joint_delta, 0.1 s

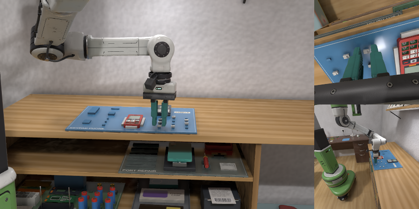R joints -54 62 104 116 -59 -91 -76, 661 -69 28, 0 1 -100, -20 98 1, 19. Torso joints 446. Base. Camera -453 -466 366, 91 33 -23, 34 -94 1

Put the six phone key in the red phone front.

R498499502498503503502500 B500500500
